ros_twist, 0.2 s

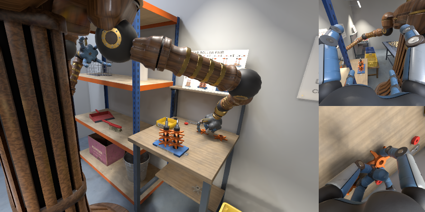R 798 -290 10, 22 40 -89, 92 22 32, 3, tips 0 22 146, 45 0 180, 0 45 180, 28 1 109. L 300 303 550, -6 -100 4, -74 7 67, 195, tips 0 110 179, 110 0 179, 0 -110 179, -110 0 179. Base. Camera -200 -653 495, 74 61 -28, 65 -76 4

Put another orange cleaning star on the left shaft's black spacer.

right_twist: {linear: {x: 0.000, y: 0.000, z: 0.000}, angular: {x: 0.00, y: 0.00, z: 0.00}}
right_gripper: {position: 0.000}
right_thumb: {thumb_x: 0.000, thumb_y: 0.003, thumb_z: 0.000}
right_index: {index_x: -0.014, index_y: 0.000, index_z: 0.005}
right_middle: {middle_x: 0.000, middle_y: -0.022, middle_z: -0.001}
right_ring: {ring_x: 0.000, ring_y: 0.000, ring_z: 0.000}
left_twist: {linear: {x: 0.000, y: 0.000, z: 0.000}, angular: {x: 0.00, y: 0.00, z: 0.00}}
left_gripper: {position: 0.195}
left_thumb: {thumb_x: 0.000, thumb_y: 0.000, thumb_z: 0.000}
left_index: {index_x: 0.000, index_y: 0.000, index_z: 0.000}
left_middle: {middle_x: 0.000, middle_y: 0.000, middle_z: 0.000}
left_ring: {ring_x: 0.000, ring_y: 0.000, ring_z: 0.000}
cmd_vel: {linear: {x: 0.000, y: 0.000}, angular: {z: 0.00}}
